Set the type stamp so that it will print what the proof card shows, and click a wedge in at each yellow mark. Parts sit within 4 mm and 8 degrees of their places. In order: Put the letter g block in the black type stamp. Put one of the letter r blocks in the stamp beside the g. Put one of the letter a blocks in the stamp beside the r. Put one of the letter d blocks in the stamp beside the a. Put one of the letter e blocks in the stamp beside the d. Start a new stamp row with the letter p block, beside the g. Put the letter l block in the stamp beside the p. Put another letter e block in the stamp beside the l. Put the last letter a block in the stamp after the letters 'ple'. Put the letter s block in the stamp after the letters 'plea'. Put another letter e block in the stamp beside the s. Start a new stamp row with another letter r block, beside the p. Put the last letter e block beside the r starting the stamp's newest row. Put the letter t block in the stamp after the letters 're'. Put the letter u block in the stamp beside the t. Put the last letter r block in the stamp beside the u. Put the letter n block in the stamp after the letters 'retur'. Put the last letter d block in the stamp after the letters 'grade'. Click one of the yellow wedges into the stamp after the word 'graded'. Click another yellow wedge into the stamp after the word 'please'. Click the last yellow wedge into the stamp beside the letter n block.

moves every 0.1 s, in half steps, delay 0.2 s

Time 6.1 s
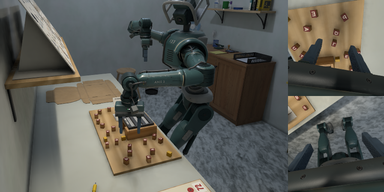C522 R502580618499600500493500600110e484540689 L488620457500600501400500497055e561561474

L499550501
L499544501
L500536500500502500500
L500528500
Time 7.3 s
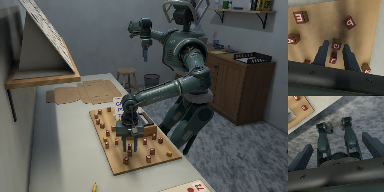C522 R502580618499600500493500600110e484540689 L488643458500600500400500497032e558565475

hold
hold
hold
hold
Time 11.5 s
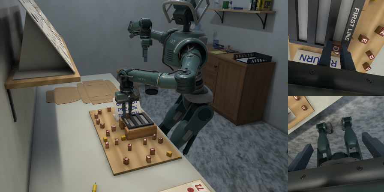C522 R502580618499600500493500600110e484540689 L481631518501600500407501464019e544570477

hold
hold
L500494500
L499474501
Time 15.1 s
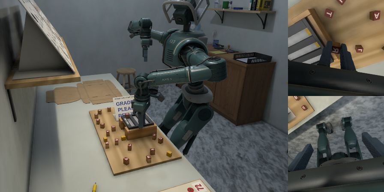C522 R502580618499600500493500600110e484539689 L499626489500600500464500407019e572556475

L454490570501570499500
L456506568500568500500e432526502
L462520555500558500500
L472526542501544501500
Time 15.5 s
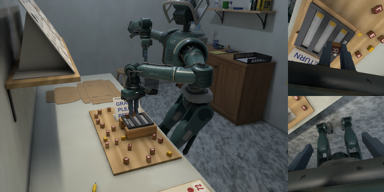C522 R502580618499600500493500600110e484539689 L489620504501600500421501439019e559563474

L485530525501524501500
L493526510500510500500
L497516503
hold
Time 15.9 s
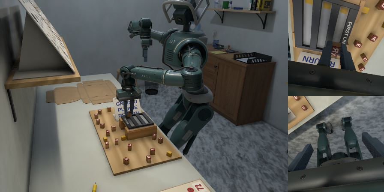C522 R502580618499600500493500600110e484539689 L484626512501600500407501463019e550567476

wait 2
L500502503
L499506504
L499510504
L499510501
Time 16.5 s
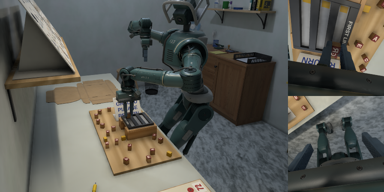C522 R502580618499600500493500600110e484540689 L483627512501600500407501464019e549567476

L499512501
L499512504
L499510504499500501500
L499506501
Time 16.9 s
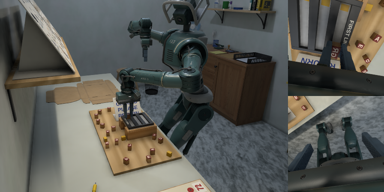C522 R502580618499600500493500600110e484540689 L483630513501600500407501464019e548568476

hold
hold
L499502501500500500510
L499502501501500501508
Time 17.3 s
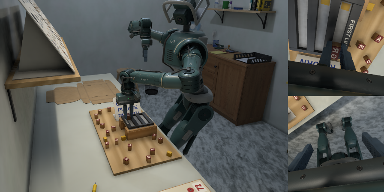C522 R502580618499600500493500600110e484539689 L483631513501600500407500464019e548569476

hold
L500498500500500500500
L500490500
L500476500
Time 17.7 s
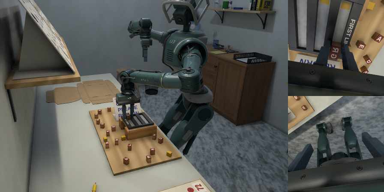C522 R502580618499600500493500600110e484540689 L483631514500600500407500464027e548569476

L501466499
L499466499500496500500
L490478493500482500505
L477492484500464500500
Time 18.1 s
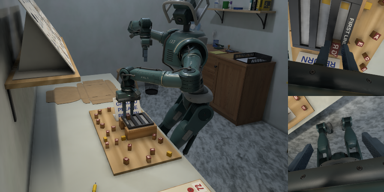C522 R502580618499600500493500600110e484540689 L483627513500600500407500464027e548568476

L465506473500442500500
L454516468500422500500
L446526464500410500500
L443534461501406501500
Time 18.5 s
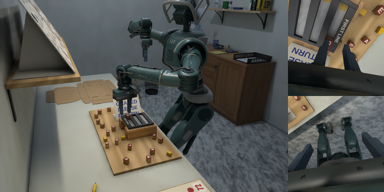C522 R502580618499600500493500600110e484539689 L478624510500600500420500440032e546568477

L446538461501408501500
L451540465500416500500e464514515
L461538472499432501500
L474530481499454501500
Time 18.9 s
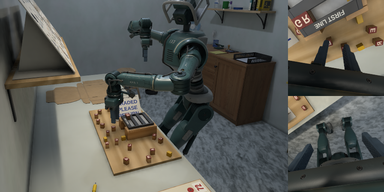C522 R502580618499600500493500600110e484539689 L466631502500600501478501403032e538573480

L485522489500476500500
L493510496500492500500
L499500499499498501500
L501498501
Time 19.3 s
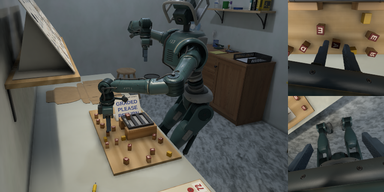C522 R502580618499600500493500600110e484539689 L460638497501600501515501401032e533575482

hold
hold
L500520500
L500538500
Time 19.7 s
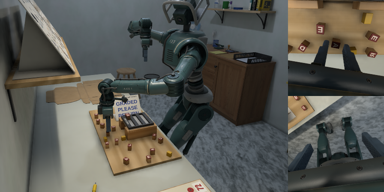C522 R502580618499600500493500600110e484540689 L460639497500600500516500401032e533575482

L500530500
L500512500500500500480
L500502500
hold
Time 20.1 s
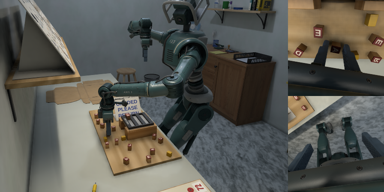C522 R502580618499600500493500600110e484540689 L460644497500600500516500401032e533577483

hold
L500498500500502500500
L507484504500514500500
L520464508500530500490
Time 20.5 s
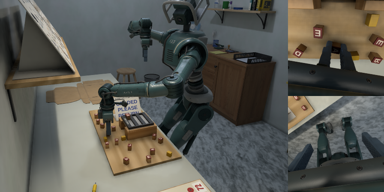C522 R502580618499600500493500600110e484540689 L460644497500600500516500401019e533577483

L537438516500556500500
L553422522500580500500
L563420529501596499500
L568424530500606497500
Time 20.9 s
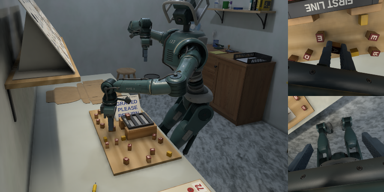C522 R502580618499600500493500600110e484540689 L464636499500600500492500400019e537574480

L566446529499604499500
L560470526501592499500
L545502520501566499500
L526528510501540499500
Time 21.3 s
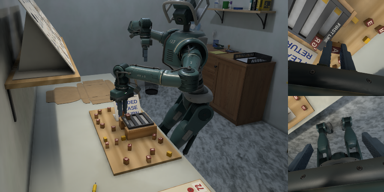C522 R502580618499600500493500600110e484540689 L478621505500600500425499434019e548567476

L512540505500520500500
L504536501
L500520500500500500500
hold
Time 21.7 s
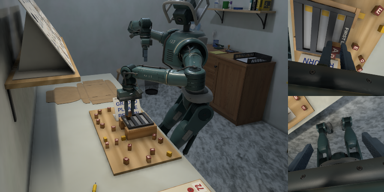C522 R502580618499600500493500600110e484540689 L485625508500600500407500464019e553566475

L500502500
hold
L500500500
L497502503
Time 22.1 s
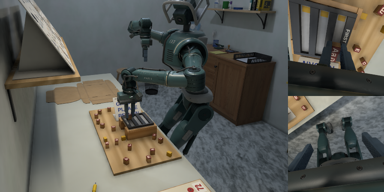C522 R502580618499600500493500600110e484540689 L485628508500600500407500464019e553567475

L497504506
L499508504
L500510503
L499512501
L497512503
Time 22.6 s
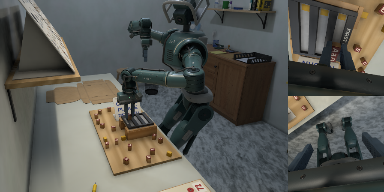C522 R502580618499600500493500600110e484540689 L485628509500600500407500464019e552567475

L499510504
L500506503
hold
L499502501
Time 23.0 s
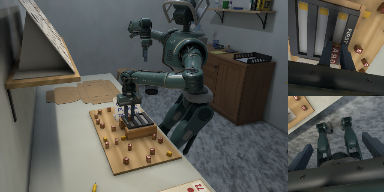C522 R502580618499600500493500600110e484540689 L484631509500600500407501464019e551568476

hold
hold
L500500500
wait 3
L500500500500500500510
L500500500500500500508
hold
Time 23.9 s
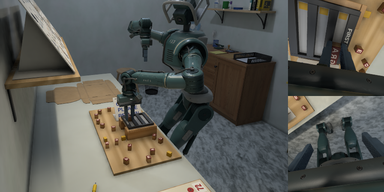C522 R502580618499600500493500600110e484540689 L485631509500600500407500464019e551568476

hold
L500492500
L500474500
L496458502500496500500
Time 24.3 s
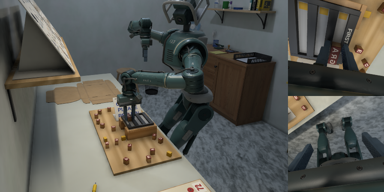C522 R502580618499600500493500600110e484540689 L485631510500600500407500464027e551568476

L492456503500484500500
L483464503500466500505
L470478505500440500500
L461492507500420500500
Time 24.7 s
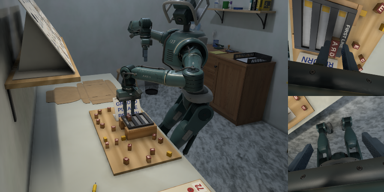C522 R502580618499600500493500600110e484540689 L484624510500600500409500459027e551567476

L452504507500406500500
L449514508500398500500
L451522509500396500500
L451528509500396500500e454516520
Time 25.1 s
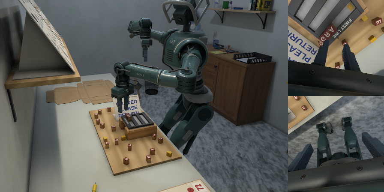C522 R502580618499600500493500600110e484540689 L475621511500600500445500416032e543570478

L448532509500396500500
L448534509499396501500
L451538509500396500500
L451536509501398501500
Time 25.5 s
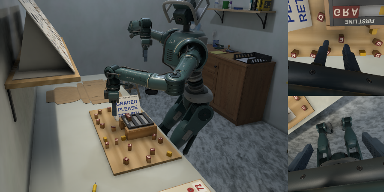C522 R502580618499600500493500600110e484539689 L464627513501600500522500402032e532574482

L454534509499406501500
L461530507499420501500
L473524505499446501500e479508516
L486516501500468500500
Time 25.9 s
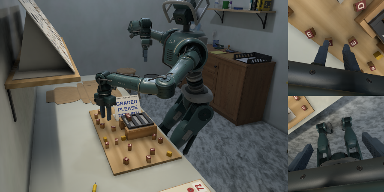C522 R502580618499600500493500600110e484539689 L453635515501600500583499444032e523580489

L494508500
hold
hold
hold
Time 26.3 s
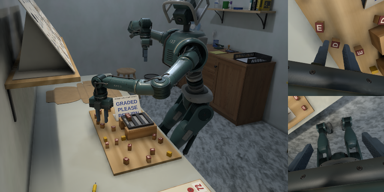C522 R502580618499600500493500600110e484539689 L449639516501600500595499469032e520582491

L500518500500498503500
L500536500
L500528500
L500512500500500500480
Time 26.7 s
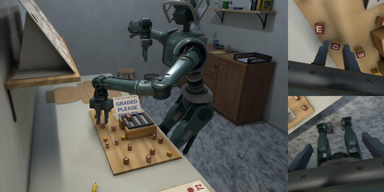C522 R502580618499600500493500600110e484539689 L449642516500600500595500470032e520582491

hold
L500500500
hold
L500498500500502500500
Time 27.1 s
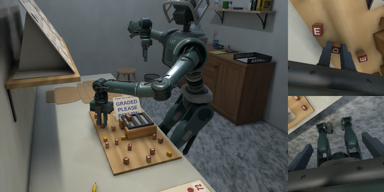C522 R502580618499600500493500600110e484539689 L449644516500600500595500470020e521584492

L506492500500512500500
L514482497500528500490
L528474490500552500500
L541468486500574500500
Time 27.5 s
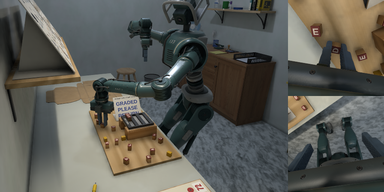C522 R502580618499600500493500600110e484540689 L450643516500600500593500464019e521584491

L548464484499592499500
L553460484499600499500
L553458484500604497500e546464469
L553460484500604497500
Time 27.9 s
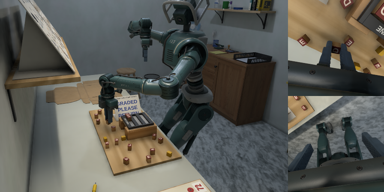C522 R502580618499600500493500600110e484540689 L459636513499600500556500417019e528579486

L555460482501604499500
L555462482501604499500
L553466484500604500500
L553472484499604499500
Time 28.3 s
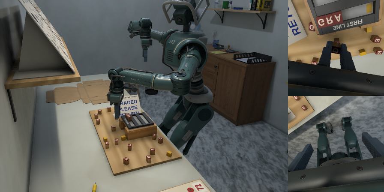C522 R502580618499600500493500600110e484540689 L471627509500600500481500402019e539572479

L550480484499598499500
L543486486500586500500
L532496492500562500500
L518506495500538500500
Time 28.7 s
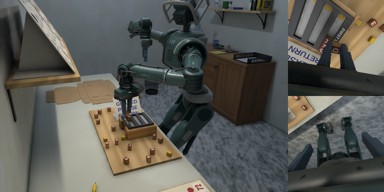C522 R502580618499600500493500600110e484540689 L483621505500600500419500442019e550567476

L508516497500518500500
L501524499
L500528500
L500528500
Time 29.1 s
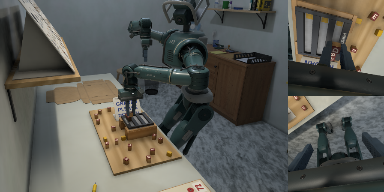C522 R502580618499600500493500600110e484540689 L487623504500600500407500464019e556565475

L500518500
hold
hold
hold
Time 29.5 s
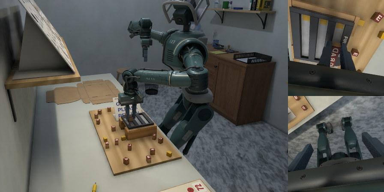C522 R502580618499600500493500600110e484540689 L487628504500600500407500464019e556566475

L497502503
L497504506
L497508506
L499510501
L499512501
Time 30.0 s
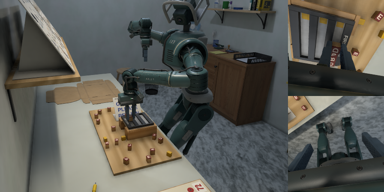C522 R502580618499600500493500600110e484540689 L486628505500600500407500464019e555566475

L500512503
L500510503
L500508503
L499504501
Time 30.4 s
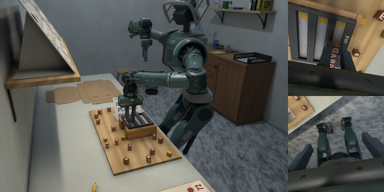C522 R502580618499600500493500600110e484540689 L486631506500600500407500463019e554567475

hold
hold
L500502500501500499510
L500502500501500499508
hold
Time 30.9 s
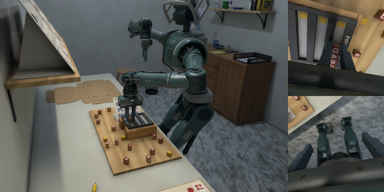C522 R502580618499600500493500600110e484540689 L486631506500600500407500464019e554567475

hold
L500488500
L500470500
L499460501
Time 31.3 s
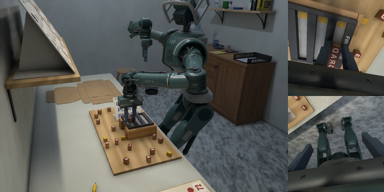C522 R502580618499600500493500600110e484540689 L486631506501600501407501464027e554567475

L494464503499496501500
L481476509500486500505
L458494519500472500500e454512509
L435510529499454499500
